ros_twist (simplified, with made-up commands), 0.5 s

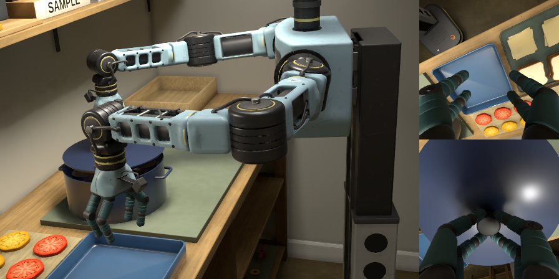R 587 -95 204, -1 -1 -100, -55 -84 1, 10, tips 21 -12 128, 19 14 130, -19 9 128, -19 -11 129. L 450 390 208, 0 0 -100, 59 81 0, 61, tips 19 38 131, 19 -39 131, -19 -39 131, -19 38 131. Base. Camera 142 1362 777, 11 -92 -37, -99 -9 -6

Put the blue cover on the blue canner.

right_twist: {linear: {x: 0.001, y: 0.006, z: 0.002}, angular: {x: 0.00, y: 0.00, z: 0.00}}
right_gripper: {position: 0.000}
right_thumb: {thumb_x: 0.000, thumb_y: 0.000, thumb_z: 0.000}
right_index: {index_x: 0.000, index_y: 0.000, index_z: 0.000}
right_middle: {middle_x: 0.000, middle_y: 0.000, middle_z: 0.000}
right_ring: {ring_x: 0.000, ring_y: 0.000, ring_z: 0.000}
left_twist: {linear: {x: 0.000, y: -0.001, z: 0.001}, angular: {x: 0.00, y: 0.00, z: 0.00}}
left_gripper: {position: 0.061}
left_thumb: {thumb_x: 0.000, thumb_y: 0.000, thumb_z: 0.000}
left_index: {index_x: 0.000, index_y: 0.000, index_z: 0.000}
left_middle: {middle_x: 0.000, middle_y: 0.000, middle_z: 0.000}
left_ring: {ring_x: 0.000, ring_y: 0.000, ring_z: 0.000}
cmd_vel: {linear: {x: 0.000, y: 0.000}, angular: {z: 0.000}}
